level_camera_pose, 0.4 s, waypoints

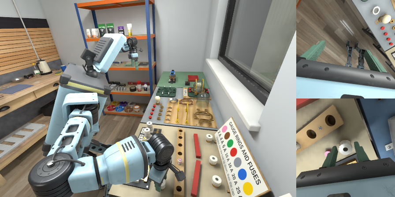R 22 573 328, 0 100 0, -51 0 -86, 47. L -137 304 1190, 0 100 0, 37 0 -93, 110. Base. Camera 1461, -3 47 88, 100 6 0
R506643332500600500449500414047 L466576547500600500537500407110 B500500500

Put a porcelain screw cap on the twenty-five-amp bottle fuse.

R506644332
